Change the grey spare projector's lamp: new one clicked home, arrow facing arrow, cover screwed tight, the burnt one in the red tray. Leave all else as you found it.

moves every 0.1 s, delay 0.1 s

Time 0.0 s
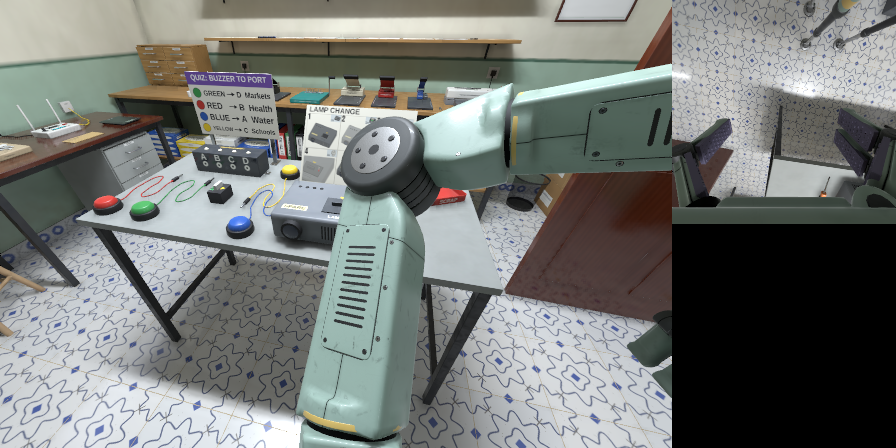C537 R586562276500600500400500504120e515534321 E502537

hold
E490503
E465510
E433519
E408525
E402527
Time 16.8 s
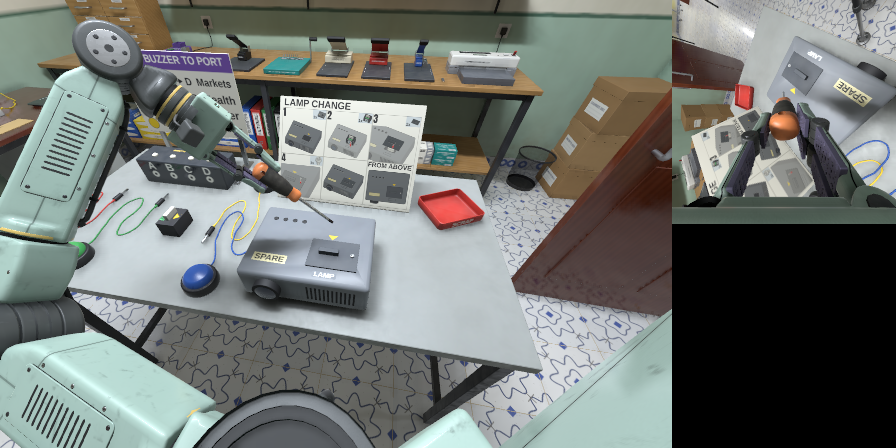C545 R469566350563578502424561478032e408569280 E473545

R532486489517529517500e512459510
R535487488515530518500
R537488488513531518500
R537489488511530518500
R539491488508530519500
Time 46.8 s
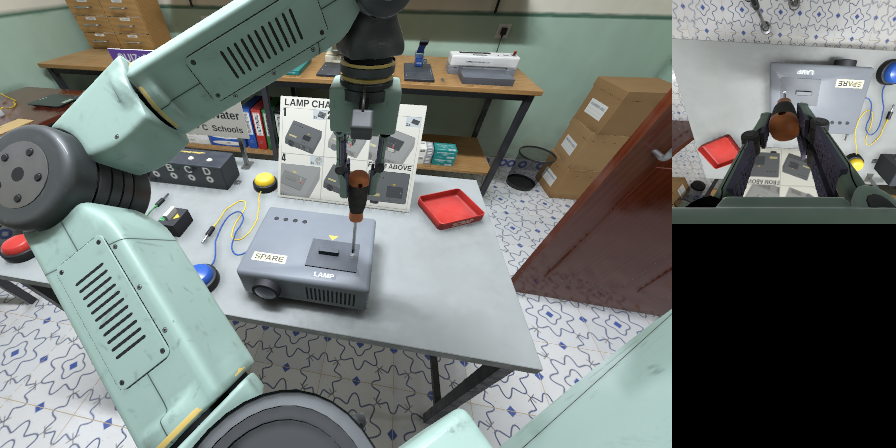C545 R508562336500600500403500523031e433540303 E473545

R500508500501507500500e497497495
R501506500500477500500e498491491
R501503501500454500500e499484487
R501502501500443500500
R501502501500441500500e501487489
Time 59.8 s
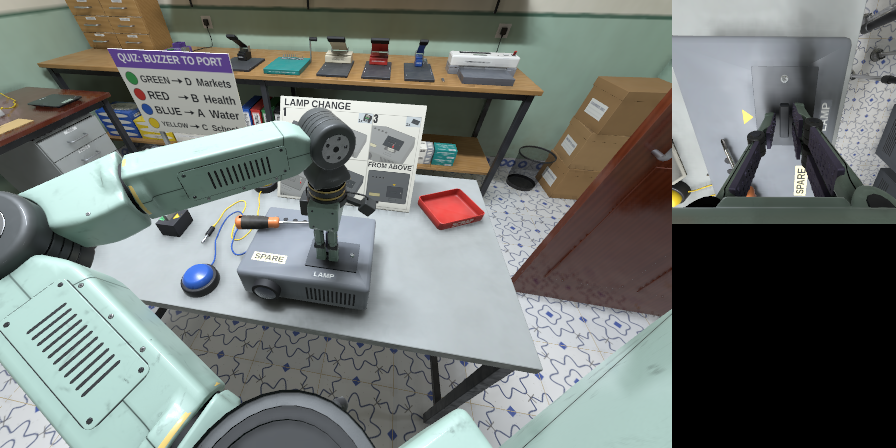C545 R495606339500600500483500402013e418551291 E473545

hold
hold
hold
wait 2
R500499500
R500497500
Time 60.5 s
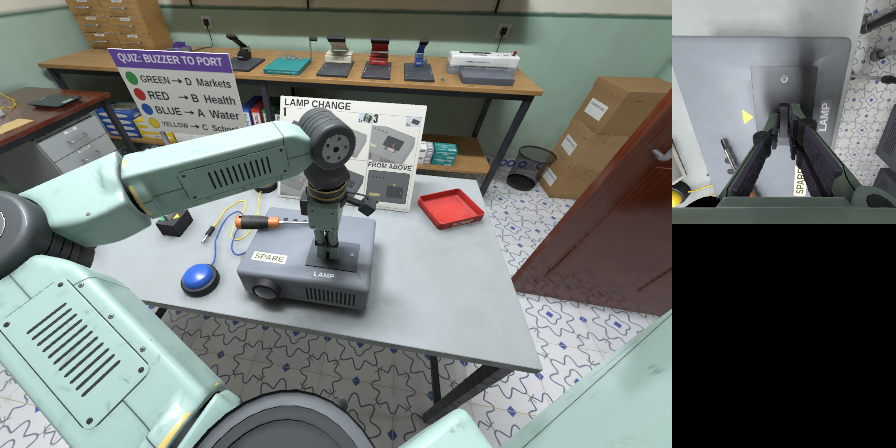C545 R495606339500600500483500402011e418551291 E473545

R500496500
R500496500
R500497500
hold
hold
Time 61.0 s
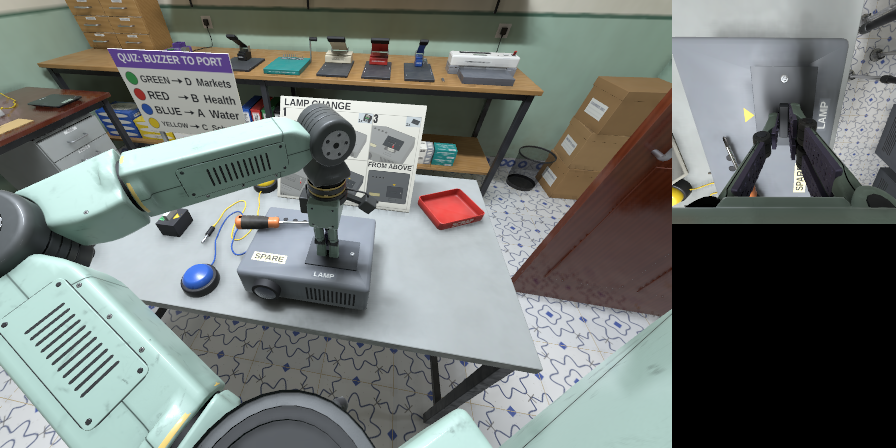C545 R495605339500600500483500402011e418550291 E473545

hold
R493490500
R482481500
R460483499
R443493499
R440503499
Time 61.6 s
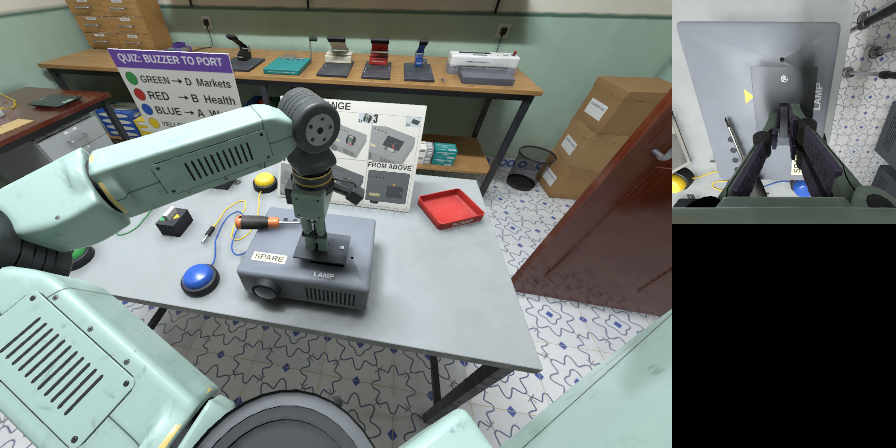C545 R483599339501600501483501402011e411552280 E473545

R449511499
R471516500
R489516500500500501517
R499510500
hold
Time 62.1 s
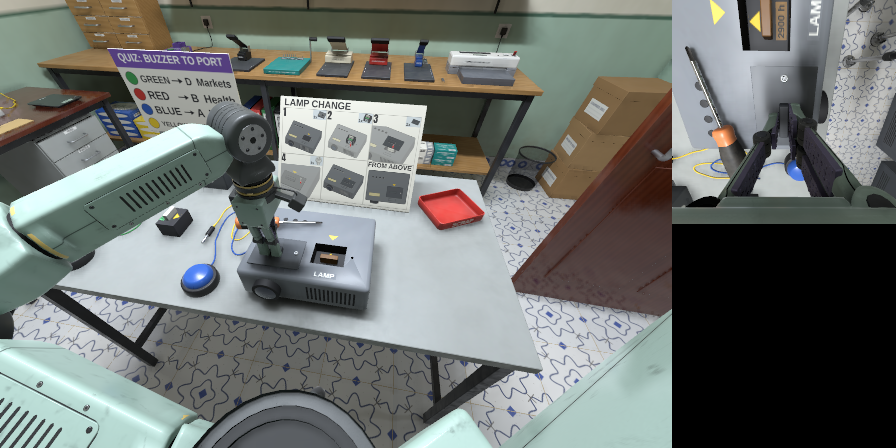C545 R465605338501600500483500402015e406558271 E473545

hold
hold
hold
hold
hold
R501491500
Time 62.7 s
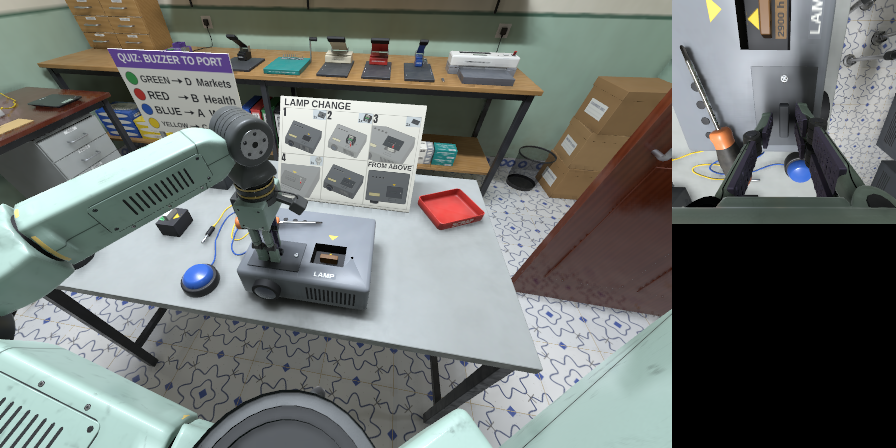C545 R466605338500600500483500402028e406558271 E473545

R507481500500500500493
R527480501
R547486501
R557493501
R553498501
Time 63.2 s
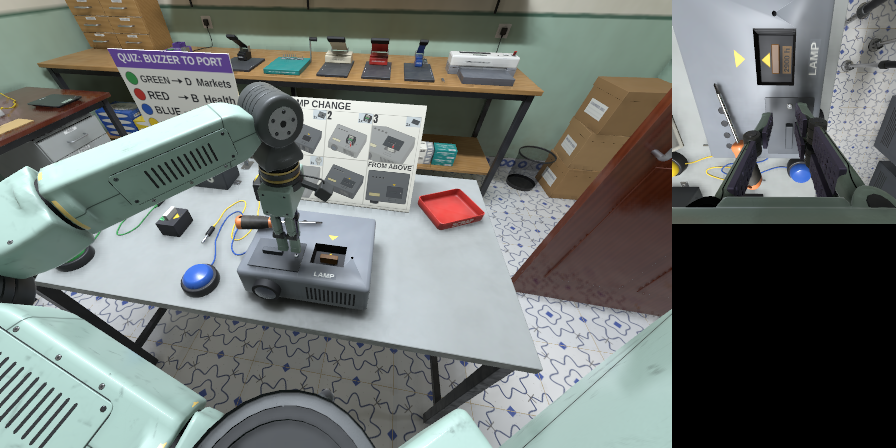C545 R483597339500600500483500402028e413550282 E473545

R539500500
R525500500
R512500500
hold
hold
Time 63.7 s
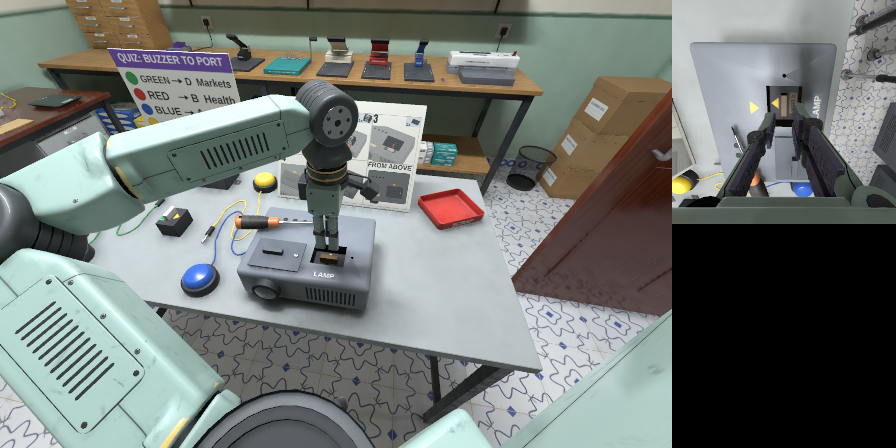C545 R495597339500600500483500402021e419547291 E473545

hold
hold
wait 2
R500509500
R500518500499501500500
R500521500
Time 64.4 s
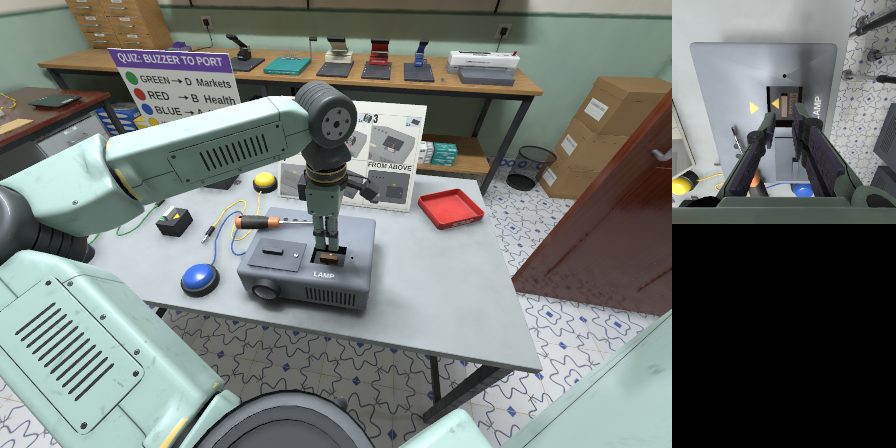C545 R495600339500600500483500402021e419549291 E473545

R500521500
R500520500
R500518500
R500515500
R500512499
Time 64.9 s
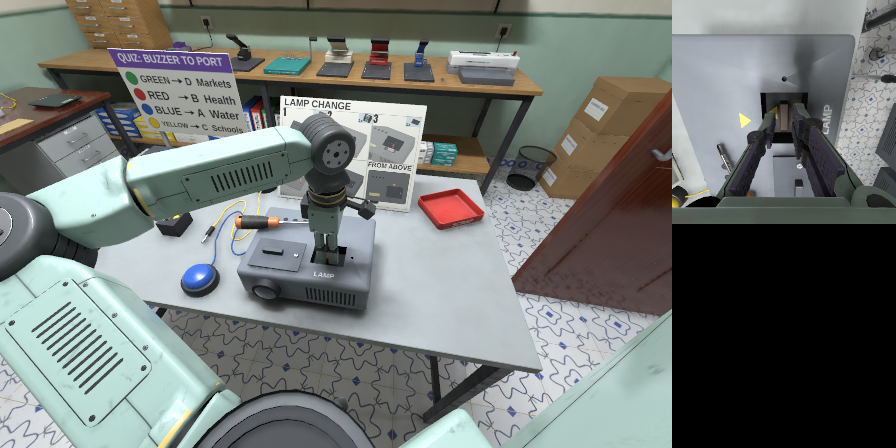C545 R495610339500600499482499402021e418552292 E473545

R500506500
hold
hold
R500500500500500500479
hold
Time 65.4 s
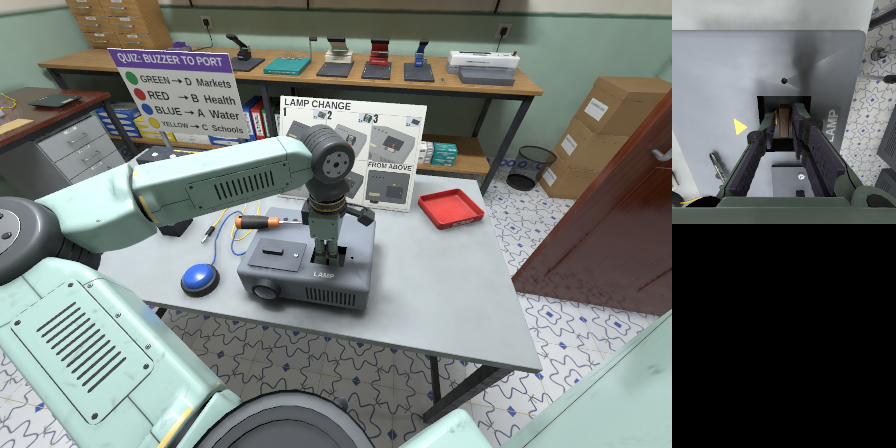C545 R495613339500600499482500402021e418554292 E473545

hold
hold
hold
hold
hold
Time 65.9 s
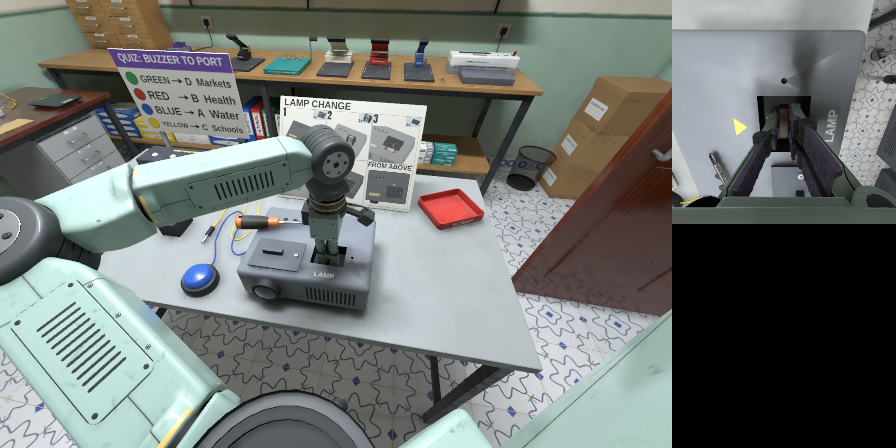C545 R495613339500600499482499402012e418554292 E473545

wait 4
R500500501
hold
hold
R500494501
R500488501
R500478500
R500471500
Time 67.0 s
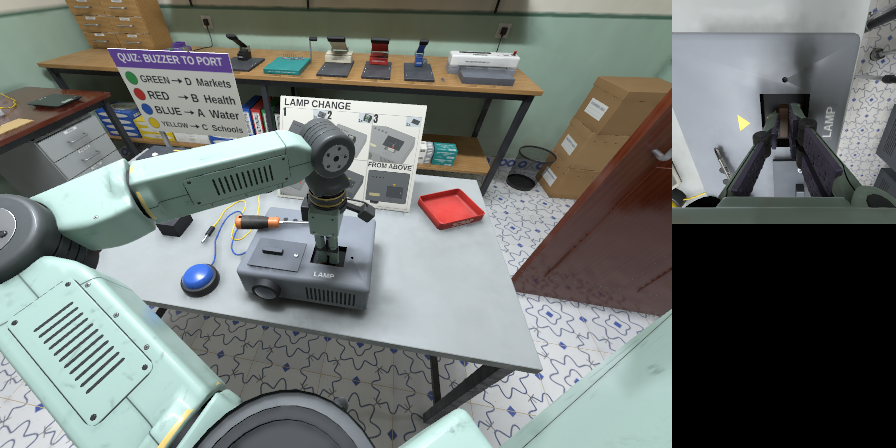C545 R495609339500600499482499402012e418553292 E473545

R500463500
R501458501
R504458503
R511463507501498501500
R529478517500495501500
